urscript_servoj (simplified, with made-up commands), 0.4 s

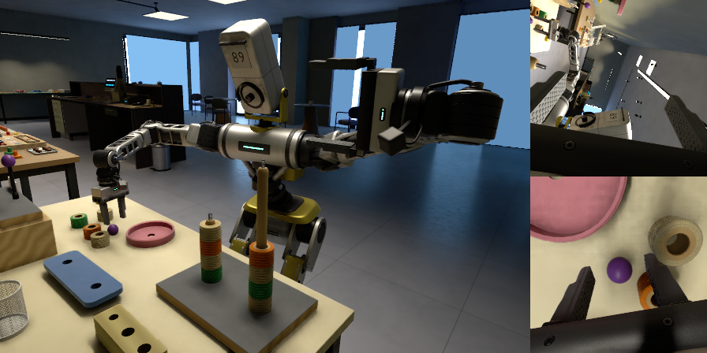R joints 112 93 -122 113 -92 80 -75, 327 -428 69, 0 5 -100, 100 9 0, 56. L joints -55 129 51 38 26 108 -161, 479 343 499, -1 -100 2, 14 2 99, 110. Torso joints 279. Base. Camera 972 534 533, -83 -47 -28, -50 87 2
right: servoj([1.9530, 1.6239, -2.1266, 1.9715, -1.6078, 1.4044, -1.3072])
right: rq_move(125)
left: servoj([-0.9574, 2.2476, 0.8908, 0.6688, 0.4494, 1.8906, -2.8071])
left: rq_move(0)
set_torso([0.279])
set_base([0.000, 0.000, 0.0000])

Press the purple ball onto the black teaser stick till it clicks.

right: servoj([1.9326, 1.6500, -2.1165, 1.9489, -1.6654, 1.4045, -1.3447])
set_base([0.000, 0.000, -0.0003])
